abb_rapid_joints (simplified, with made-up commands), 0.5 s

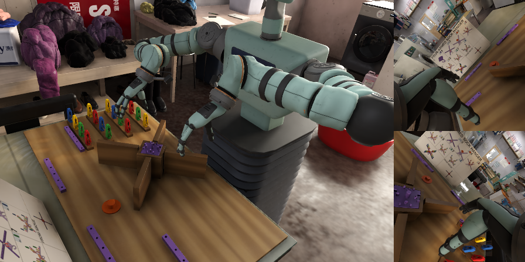R joints 41 64 -31 139 81 -113 102, 419 -211 179, 0 0 -100, 100 3 0, 81, tips 13 -10 103, 18 89 104, 3 90 105. L joints 94 69 -70 134 98 -102 120, 434 142 272, 0 0 -100, -100 0 0, 81, tips 13 10 103, 18 -88 104, 3 -89 105. Torso joints 244. Base. Camera 831 578 703, -56 -62 -55, -78 62 9
T_ROB_R: MoveAbsJ [40.9,63.6,-31.3,138.9,80.8,-112.7,102.0], v10, fine, tool0;
T_ROB_R: g_MoveTo 80.6;
T_ROB_R: Set_thumb [12.6,-10.3,103.3];
T_ROB_R: Set_index [17.8,89.0,104.3];
T_ROB_R: Set_middle [3.4,89.6,105.3];
T_ROB_L: MoveAbsJ [94.1,69.2,-70.0,134.2,97.7,-102.4,120.2], v10, fine, tool0;
T_ROB_L: g_MoveTo 80.6;
T_ROB_L: Set_thumb [12.7,9.8,103.5];
T_ROB_L: Set_index [17.8,-88.4,104.5];
T_ROB_L: Set_middle [3.4,-88.7,105.2];
Set_torso [243.8];
Set_base [0.0,0.0,0.0];

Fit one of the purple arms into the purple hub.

T_ROB_R: MoveAbsJ [25.9,72.9,-6.9,131.5,97.8,-88.5,47.5], v200, fine, tool0;
T_ROB_L: MoveAbsJ [85.4,60.9,-70.1,114.7,84.7,-93.2,104.9], v300, fine, tool0;
T_ROB_L: g_MoveTo 42.8;
T_ROB_L: Set_thumb [12.9,-12.6,104.7];
T_ROB_L: Set_index [17.7,-65.8,105.6];
T_ROB_L: Set_middle [3.5,-65.3,105.2];
